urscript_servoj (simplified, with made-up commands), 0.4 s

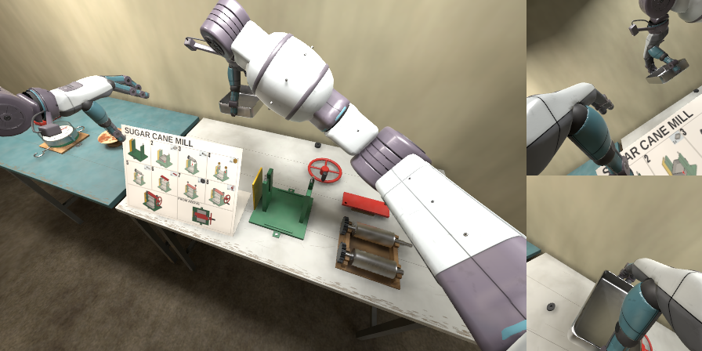R joints 87 10 -55 89 25 -108 68, 821 62 319, 2 0 -100, 94 -33 2, 119, tips 22 -26 145, 30 140 145, 6 139 148. L joints 44 80 -24 116 74 -27 9, 709 384 329, 47 -23 -85, -77 37 -52, 119, tips 21 14 152, 30 -130 154, 6 -130 154. Torso joints 510. Base. Head 0 48. Camera 181 4 659, 67 0 -75, 0 -100 0
right: servoj([1.5260, 0.1822, -0.9588, 1.5486, 0.4292, -1.8879, 1.1874])
right: rq_move(0)
right: set_thumb([0.022, -0.026, 0.145])
right: set_index([0.030, 0.140, 0.145])
right: set_middle([0.006, 0.139, 0.148])
left: servoj([0.7694, 1.3941, -0.4216, 2.0223, 1.2852, -0.4690, 0.1617])
left: rq_move(0)
left: set_thumb([0.021, 0.014, 0.152])
left: set_index([0.030, -0.130, 0.154])
left: set_middle([0.006, -0.130, 0.154])
set_torso([0.510])
set_base([0.000, 0.000, 0.0000])
set_head([-0.0005, 0.8356])

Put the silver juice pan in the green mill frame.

right: servoj([1.5257, 0.1838, -0.9610, 1.5519, 0.4249, -1.8859, 1.1888])
right: set_thumb([0.019, -0.003, 0.151])
right: set_index([0.029, 0.120, 0.150])
right: set_middle([0.007, 0.121, 0.151])
left: servoj([0.7686, 1.3942, -0.4211, 2.0233, 1.2802, -0.4685, 0.1658])
set_base([-0.082, -0.047, -0.0017])
